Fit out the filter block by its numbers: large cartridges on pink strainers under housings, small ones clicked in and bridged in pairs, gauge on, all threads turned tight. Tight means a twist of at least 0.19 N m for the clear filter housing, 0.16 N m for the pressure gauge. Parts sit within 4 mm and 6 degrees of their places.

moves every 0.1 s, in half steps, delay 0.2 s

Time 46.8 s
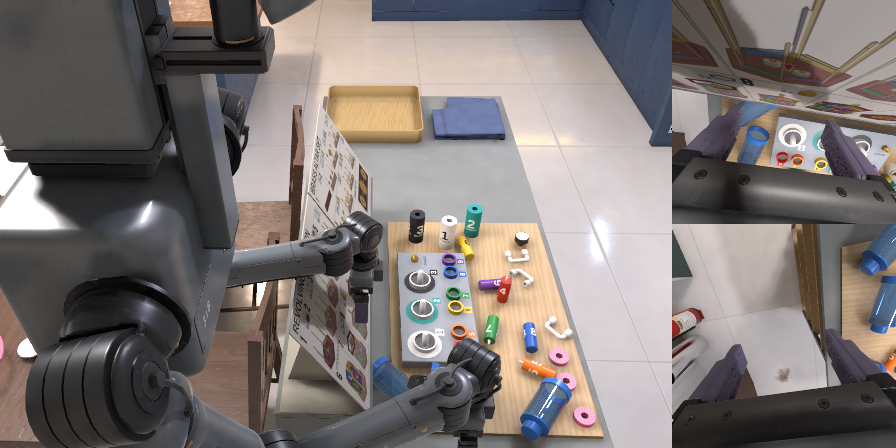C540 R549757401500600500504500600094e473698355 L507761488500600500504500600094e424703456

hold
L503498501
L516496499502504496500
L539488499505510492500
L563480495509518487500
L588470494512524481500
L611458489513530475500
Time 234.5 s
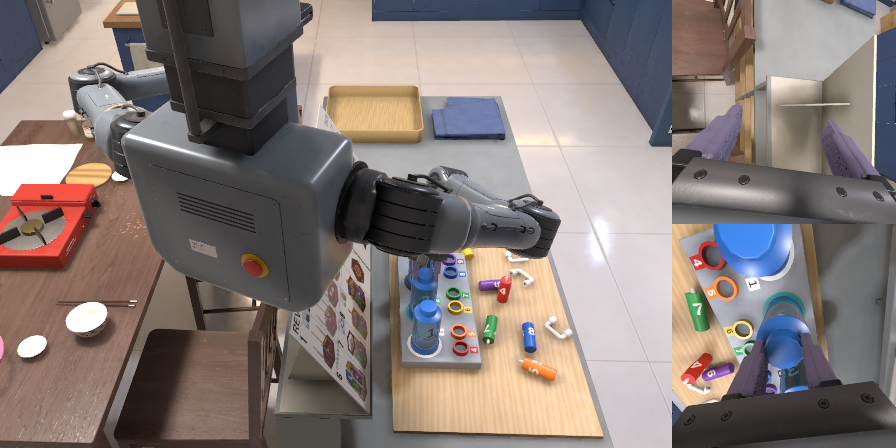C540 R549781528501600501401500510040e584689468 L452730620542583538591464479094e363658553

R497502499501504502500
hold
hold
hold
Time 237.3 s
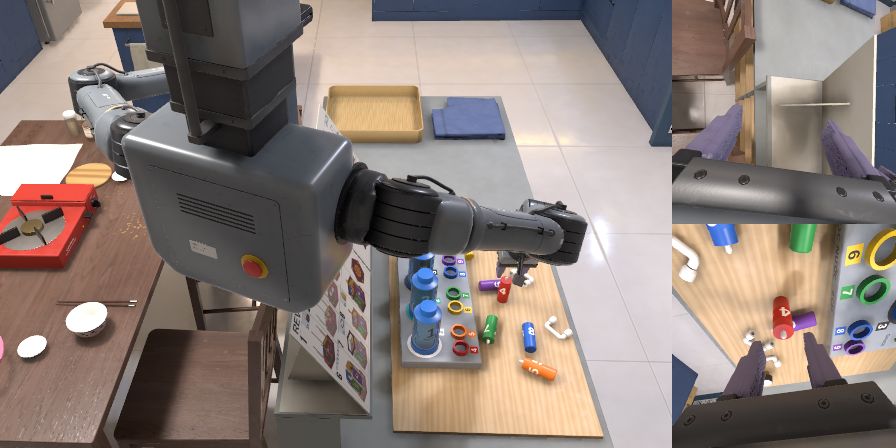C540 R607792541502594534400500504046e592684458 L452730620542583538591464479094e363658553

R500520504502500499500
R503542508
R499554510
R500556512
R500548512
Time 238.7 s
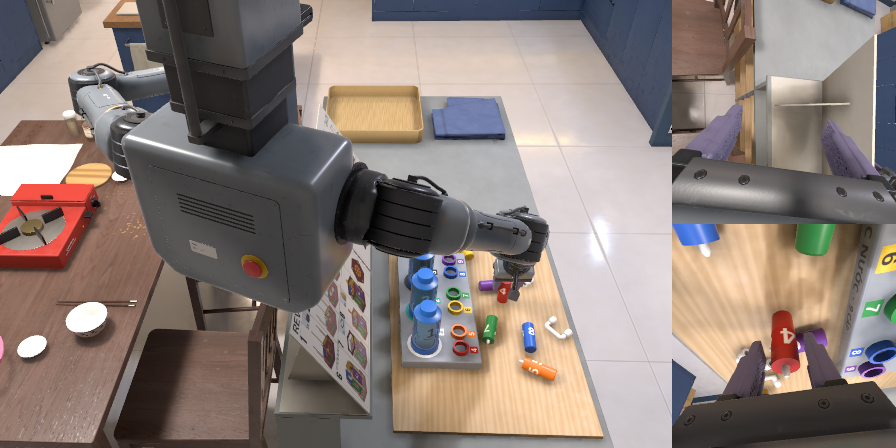C540 R607808544502594534400500504046e580694469 L452730620542583538591464479094e363658553

hold
hold
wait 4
R500472500
R498444497500498500500
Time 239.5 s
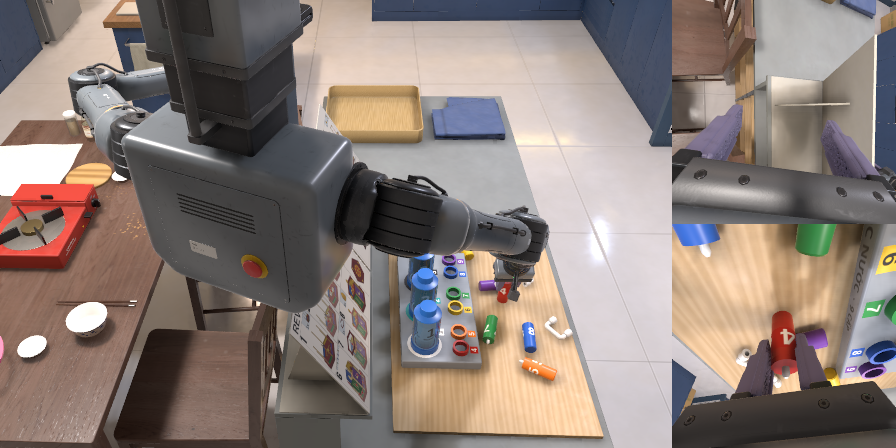C540 R607808544502594534400500504029e580694469 L452730620542583538591464479094e363658552

R495426489497482499500
R481424477493464497500e551440465
R460438452491446496500e548438460
R443456425489430498500
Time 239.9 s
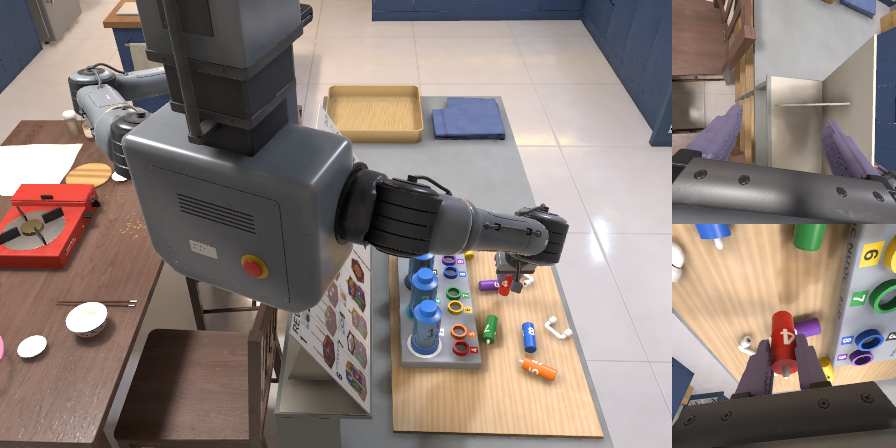C540 R607798543501594534400501499029e588688462 L452730620542583538591464479094e363658553

R429472407490422499500
R425480403491420501500
R424482402495418503500
R422482400497418507500
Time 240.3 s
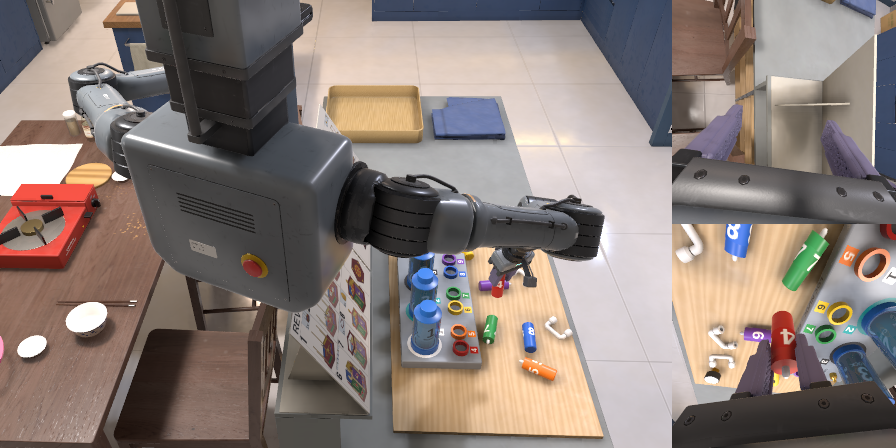C540 R595787529489596525412502452029e598676452 L452730620542583538591464479094e363658552

R424484402500418507500e515472460
R427492407504420510500e511478472
R445520428505434511500
R465548451504450510500
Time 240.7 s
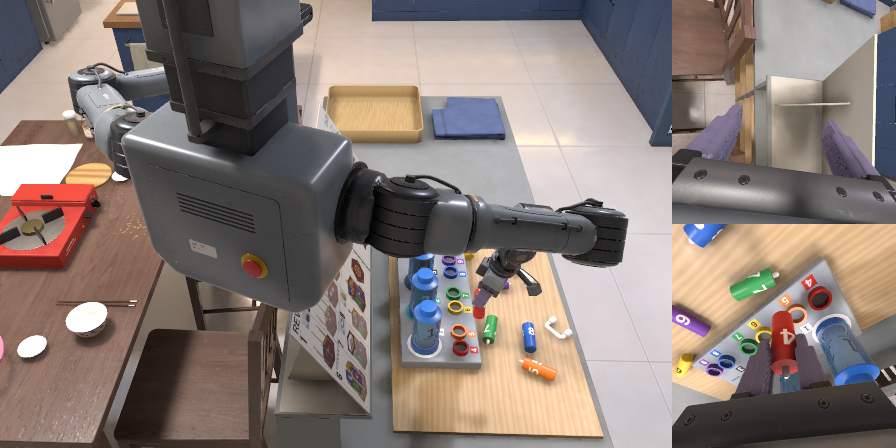C540 R579783507475596511456499410029e602669441 L452730620542583538591464479094e363658552

R481556477502470506500
R492550491501486502500
R499528498
R500508500
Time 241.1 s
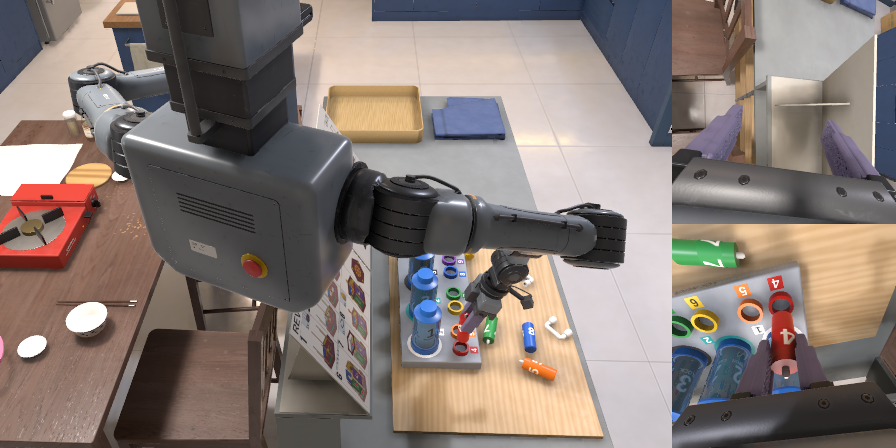C540 R570791496466594502494500400029e601672442 L452730620542583538591464479094e363658553

hold
R501500502
hold
R504506502
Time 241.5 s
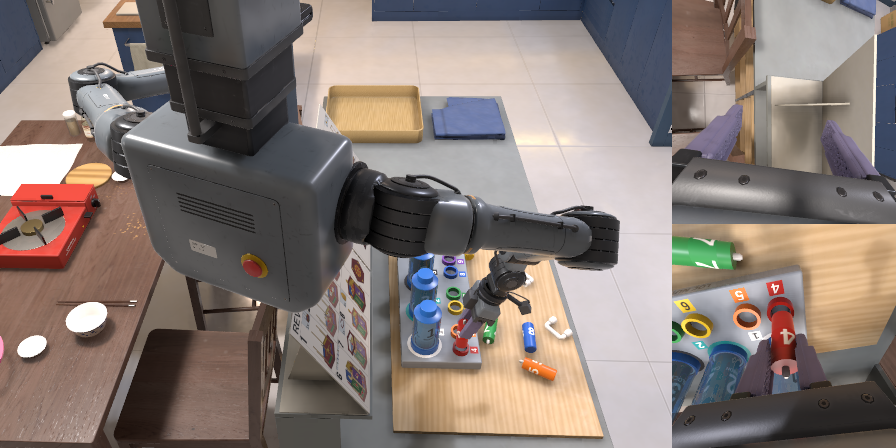C540 R570795496466594502495501400029e600674444 L452730620542583538591464479094e363658553

R505512504498500501500
R502518503
R500520500
R501514497
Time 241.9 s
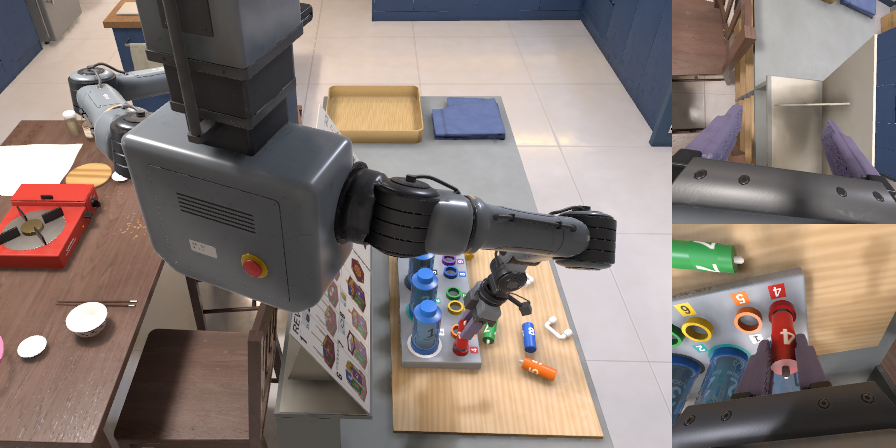C540 R570796496466594501495500400029e600675445 L452730620542583538591464479094e363658553

hold
R503502501
hold
R503504501
R501512502
R500522500
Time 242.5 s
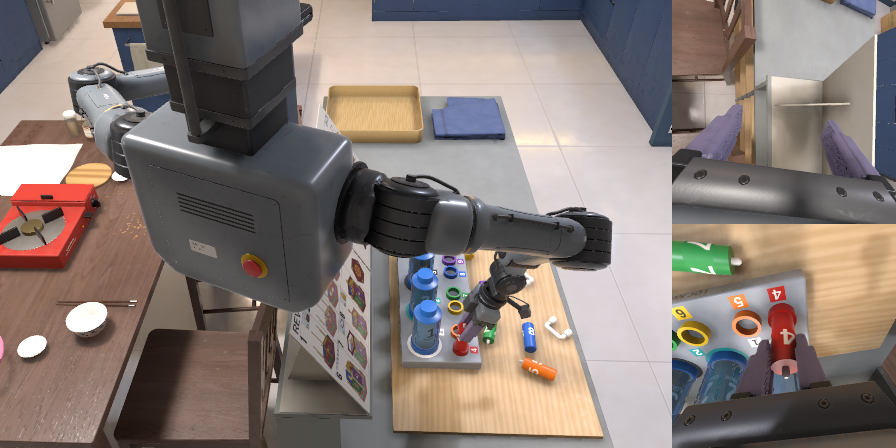C540 R570799496465594501495500400029e599676446 L452730620542583538591464479094e363658553

R498526501
R498530501
R498524501
hold
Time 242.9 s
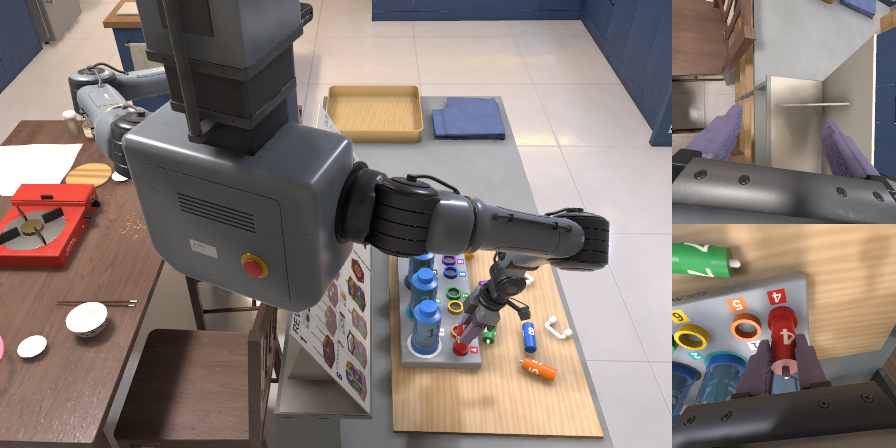C540 R570801496465594501496499400029e598678447 L452730620542583538591464479094e363658553

R500514500
R500504500
R501498502
R503494501
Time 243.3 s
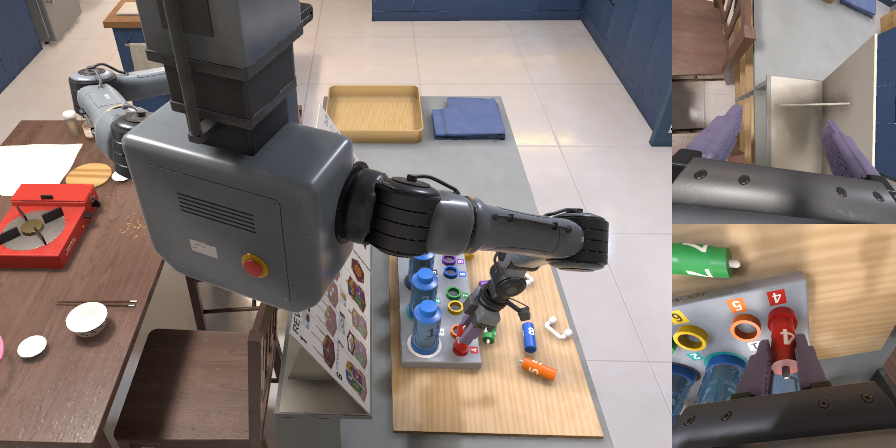C540 R570801496464593501496499400029e598678447 L452730620542583538591464479094e363658553

hold
hold
hold
R504494502500500500511
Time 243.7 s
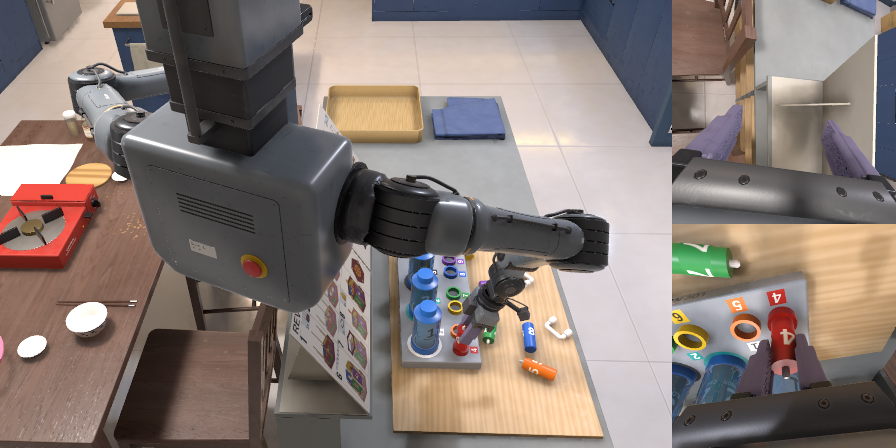C540 R570801496466594501496500400029e598678446 L452730620542583538591464479094e363658552

hold
hold
hold
hold
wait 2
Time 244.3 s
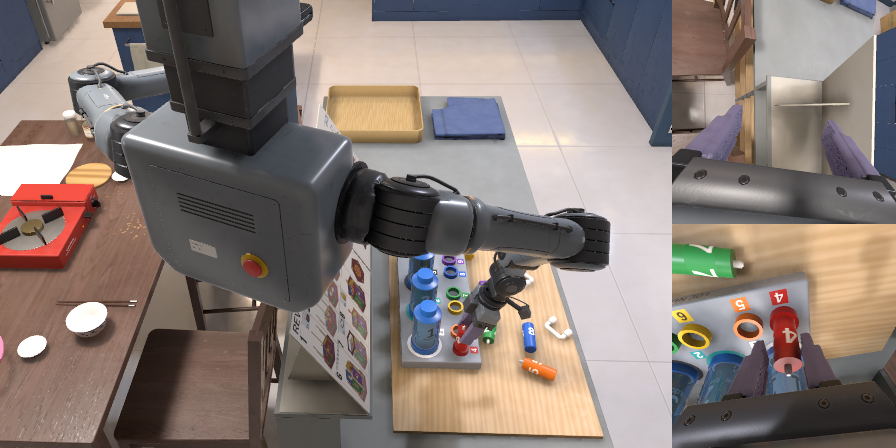C540 R571800496466594501495500400040e598677446 L452730620542583538591464479094e363658552

hold
R503474498
R509448499499500498500
R516436499497502492500e517456482
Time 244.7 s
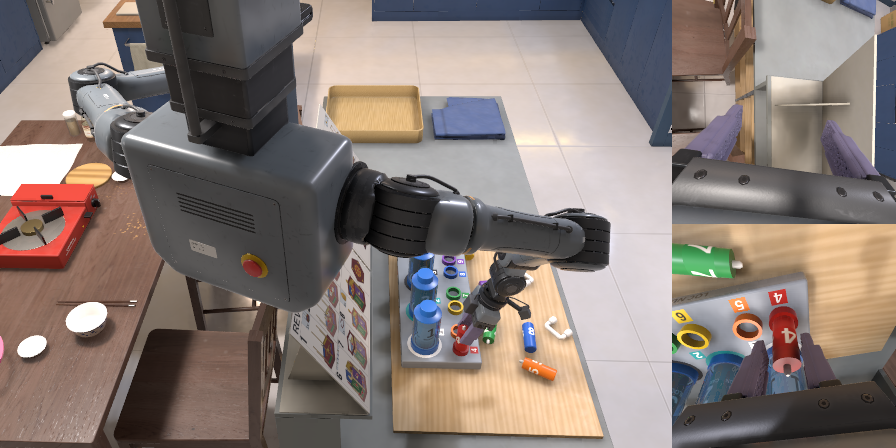C540 R570799496466594501496500400040e598677446 L452730620542583538591464479094e363658553

R519438497493506485506
R529450493487510475500
R541468490480514465500
R551496491479516459500
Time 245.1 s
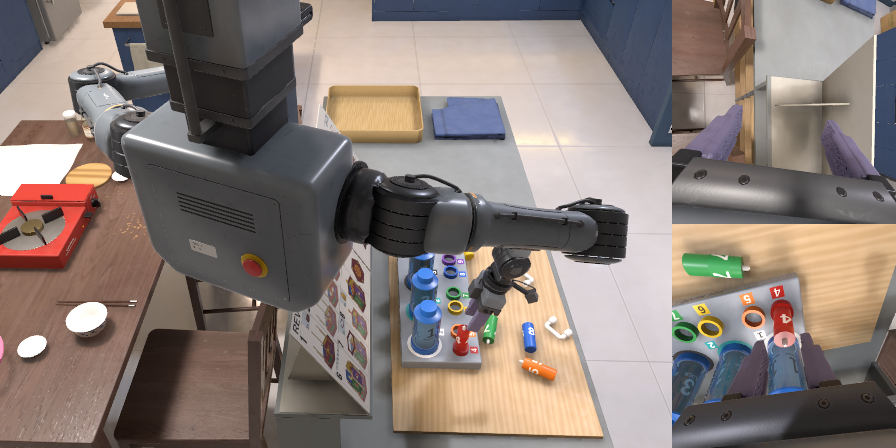C540 R574786496474596499492497400040e602669442 L452730620542583538591464479094e363658553

R559522489479516456500
R562536486481518455500
R564536485483518451500
R564534485485516450500
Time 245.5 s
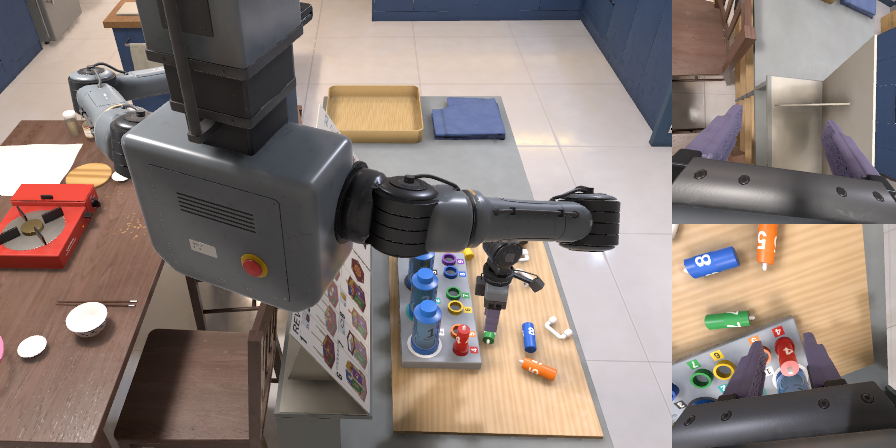C540 R586786493503599485477487404046e601668449 L452730620542583538591464479094e363658553

R564534488488516451500e462536567
R558538487490516450500
R551540487490514450500
R539542487493512455500
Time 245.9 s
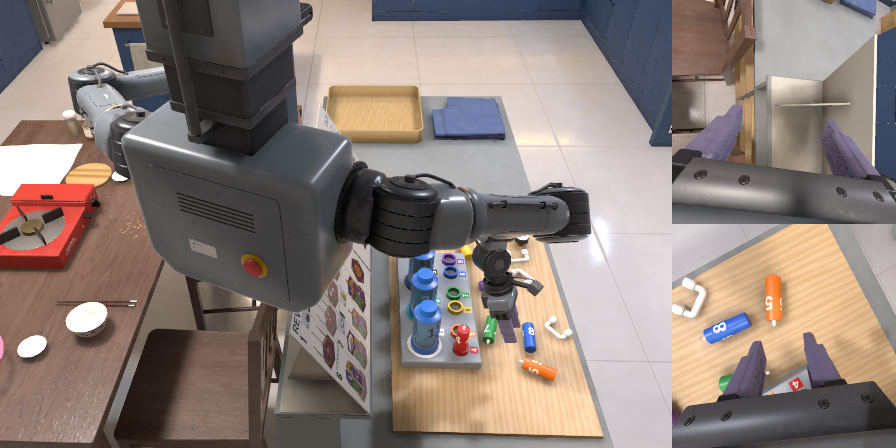C540 R600794490535590473460489409046e594675462 L452730620542583538591464479094e363658553

R530542488496508460500
R523540488497506473500
R515538490498502485500
R513524494500500493500
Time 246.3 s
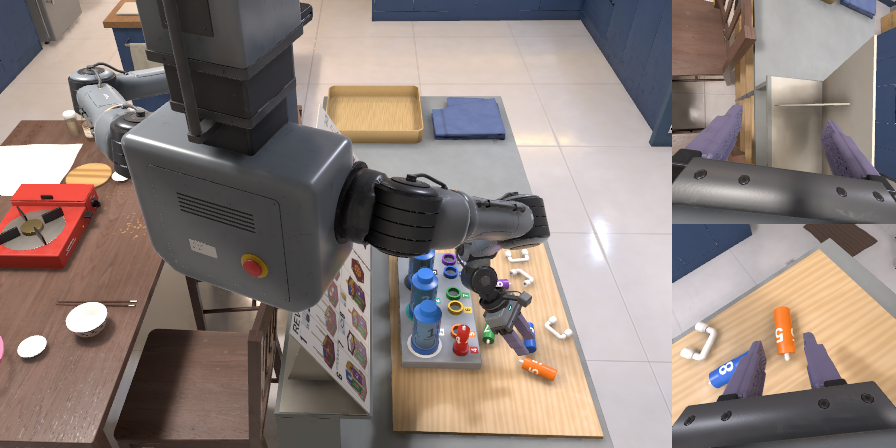C540 R608802488559573465451498413046e581688473 L452730620542583538591464479094e363658553

hold
hold
hold
R507526496498502501500
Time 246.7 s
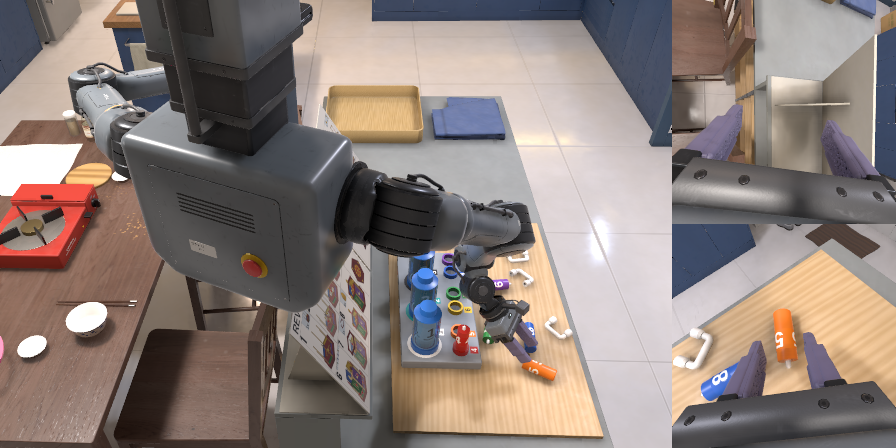C540 R611806487562570465450501413046e576694475 L452730620542583538591464479094e363658553

R516550492499504503500
R517556489
R516546492500500500460
R510528496500500500460
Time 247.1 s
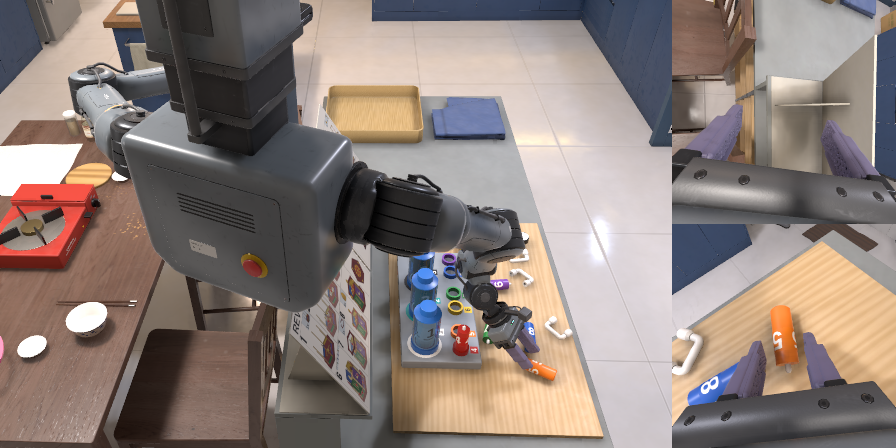C540 R613813485560571463448500414046e571698475 L452730620542583538591464479094e363658553

R502510499500500500460
hold
R502500499
hold
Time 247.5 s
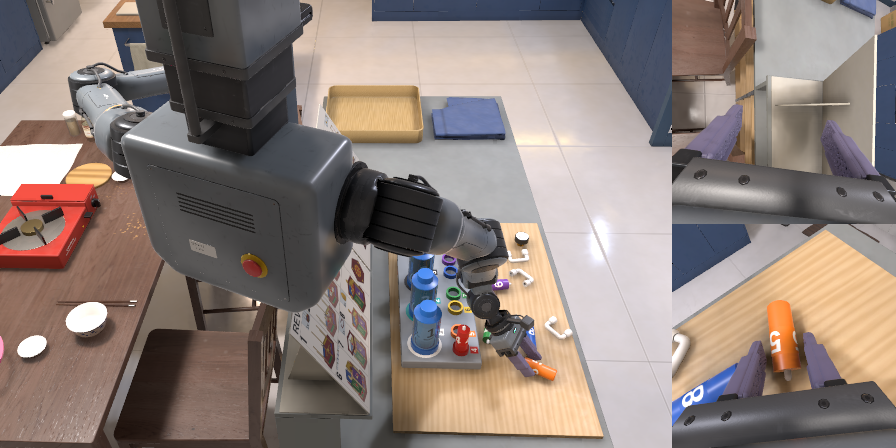C540 R615818485560571463448500414046e564705475 L452730620542583538591464479094e363658553

hold
R500500500500500500462
hold
hold
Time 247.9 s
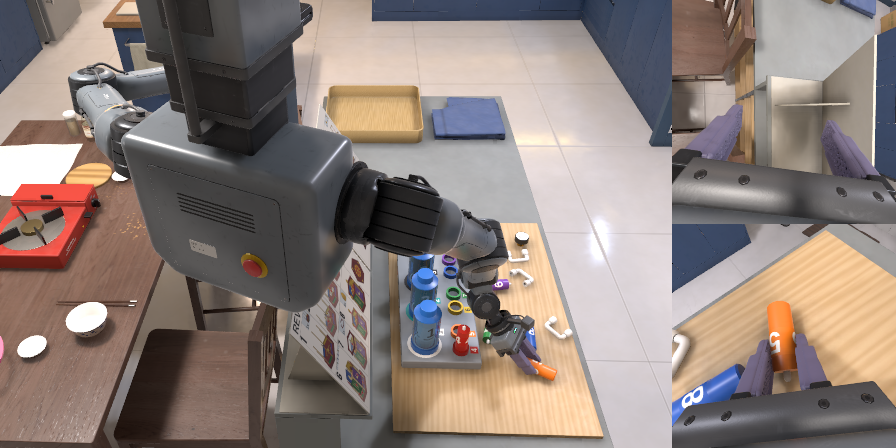C540 R615818485560571463448499414029e564705475 L452730620542583538591464479094e363658553

R500474500
R500450500503500501500
R508442505514502500500
R503448508527506502500e586428464
R496456512541512505500e584428449
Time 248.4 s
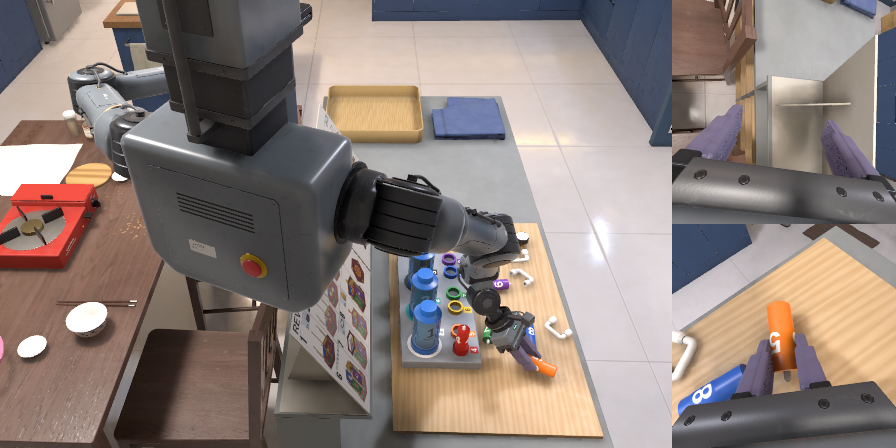C540 R615813485560571464449500414028e572699474 L452730620542583538591464479094e363658552

R490462521549516507500
R475468528554518511500
R460476535555518512500
R451480538556518514500
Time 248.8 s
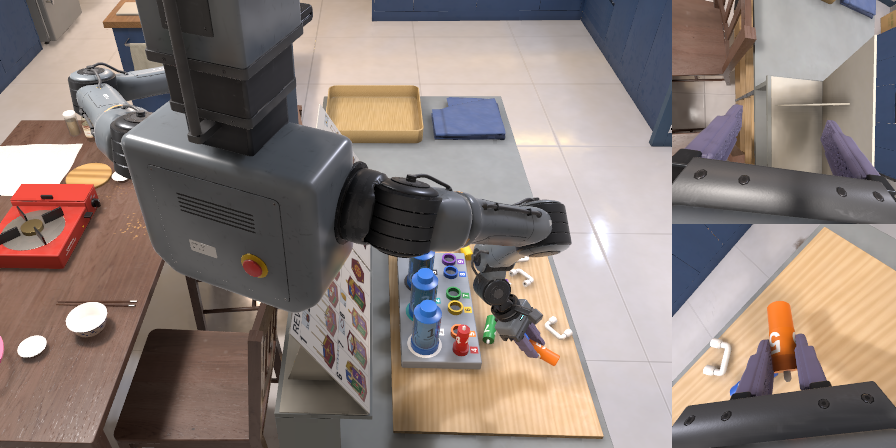C540 R614803488556581481442522422028e590684463 L452730620542583538591464479094e363658552

R446480539555520520500
R445478537553520523500
R443476536552520526500e517478442
R438474537551520529500
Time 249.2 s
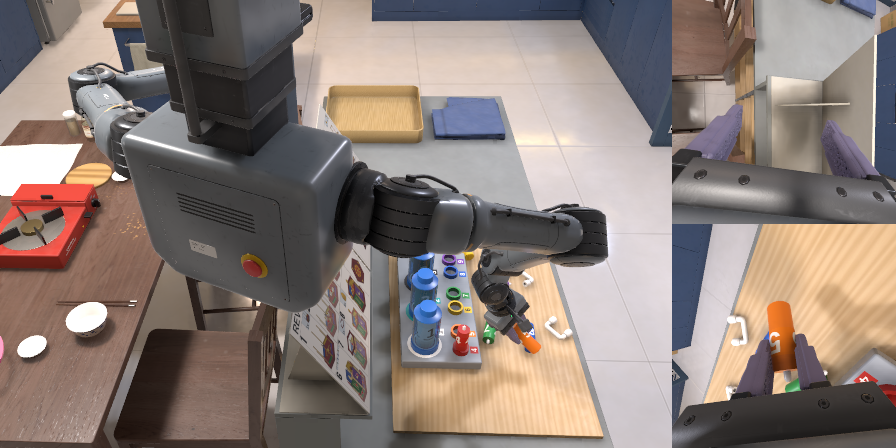C540 R604798495546588509428543446028e599676447 L452730620542583538591464479094e363658552

R437470535548520531500
R435468532546520535500
R431466529545518538500
R431474525543518539500
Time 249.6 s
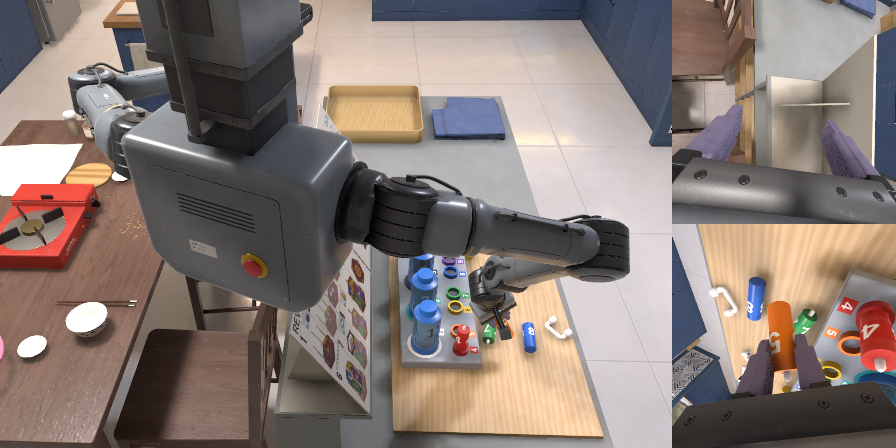C540 R591792503531588536412541475028e602672435 L452730620542583538591464479094e363658553

R434484523540516541500e495514482
R448506514534512538500
R465528505528510532500
R481542500518506522500
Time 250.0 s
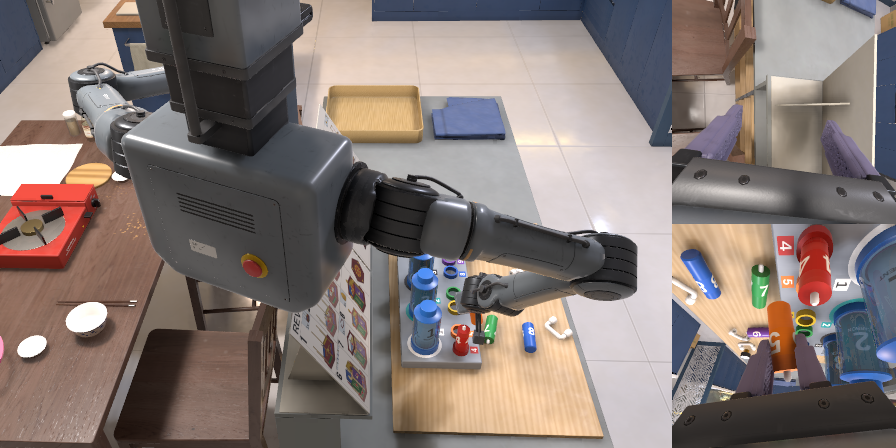C540 R576786509513579560402517498028e601674427 L452730620542583538591464479094e363658553

R490542499509502511500
R498526501
hold
hold
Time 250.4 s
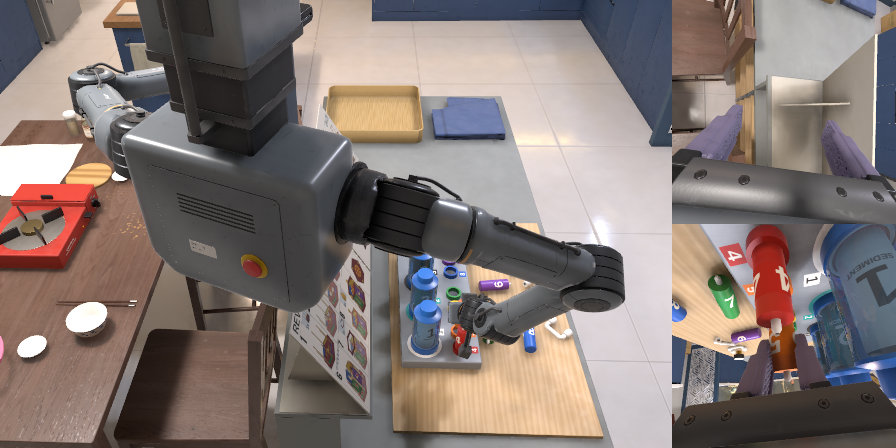C540 R571793510503571571400500505028e598681429 L452730620542583538591464479094e363658552

R500500500
hold
R499506498
R501512497
R499514498
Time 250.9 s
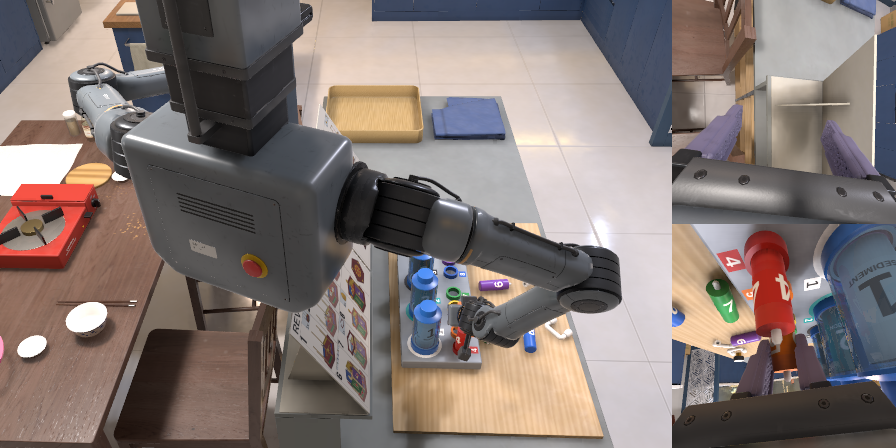C540 R571794510503571571400500505028e598682429 L452730620542583538591464479094e363658553

R499512498
R500514500
R500516500
R500512500
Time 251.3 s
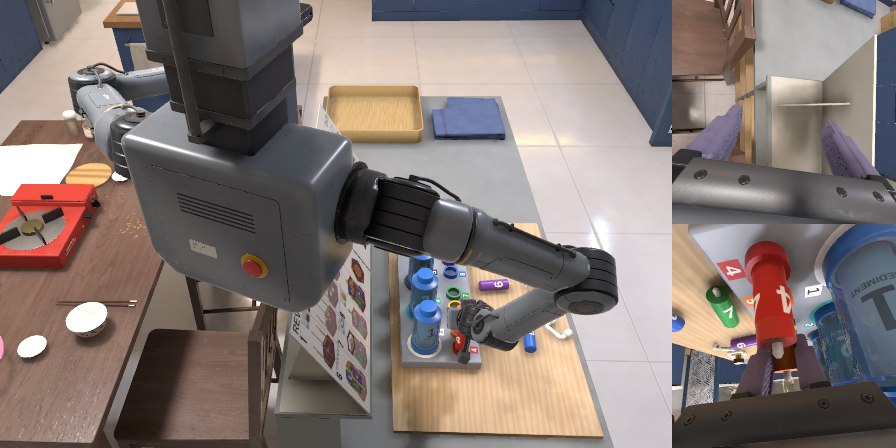C540 R571797509503571571400500505028e597684430 L452730620542583538591464479094e363658553

hold
hold
hold
R501514502
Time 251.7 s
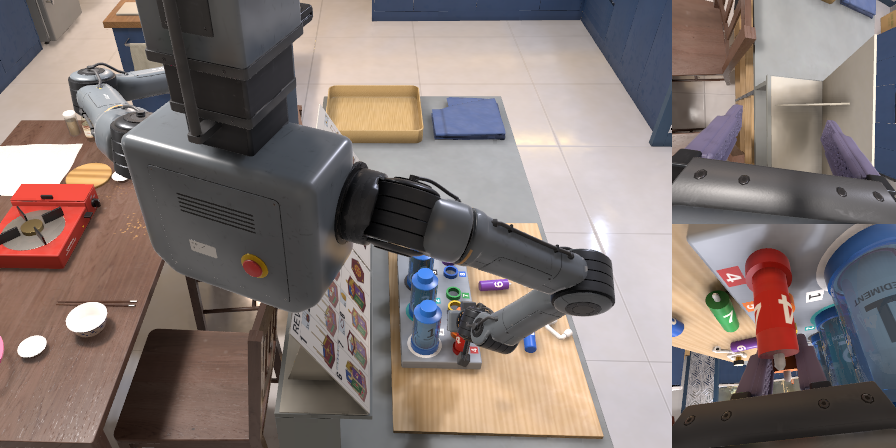C540 R571799509503570571400500505028e597686430 L452730620542583538591464479094e363658553

R499522503
R500524504e493514519
R500528507
R500524507
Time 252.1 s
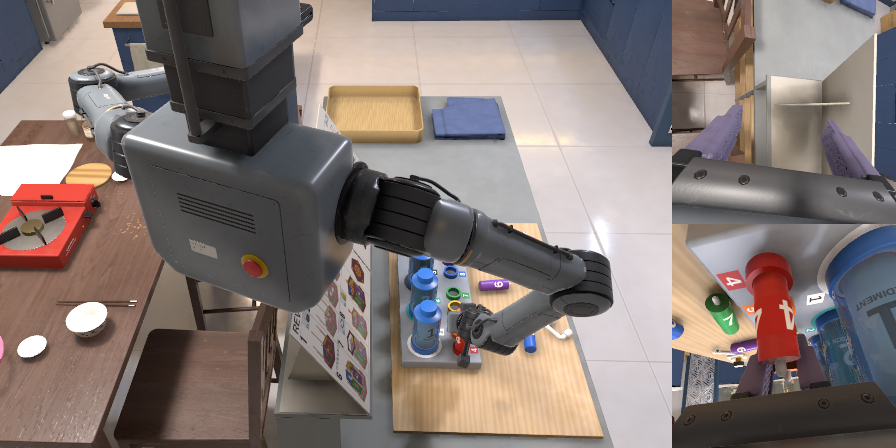C540 R571800509503570571400499505028e596686431 L452730620542583538591464479094e363658553

R500522504
R501514502
R500506500
R500502500
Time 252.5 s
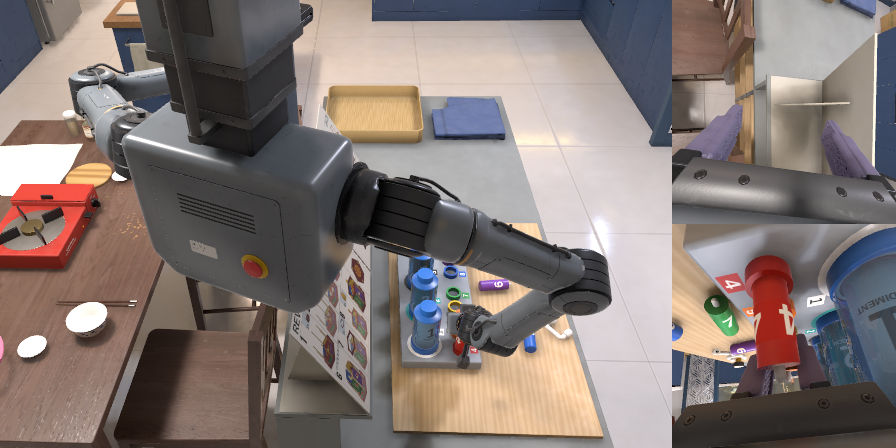C540 R571801509503570571400499505028e596687432 L452730620542583538591464479094e363658552

R499498498
R501498497497500499500
hold
hold
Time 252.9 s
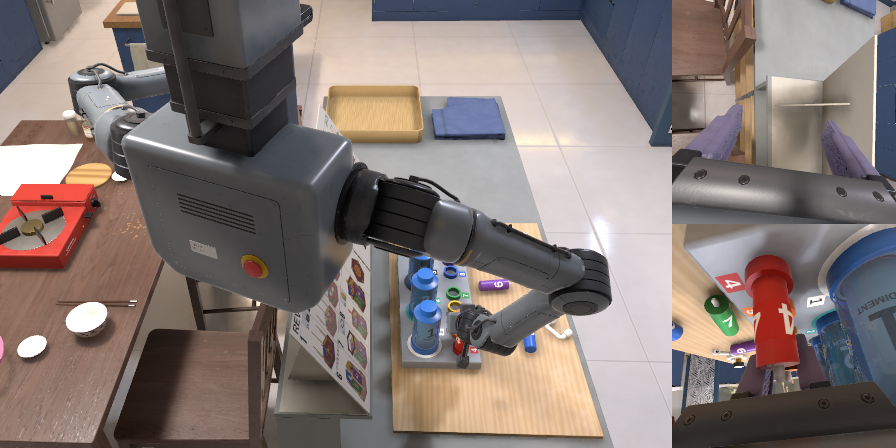C540 R571801510503570571400500505028e596687432 L452730620542583538591464479094e363658552

R501498497498500501512
hold
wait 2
R501498497499500498500
hold
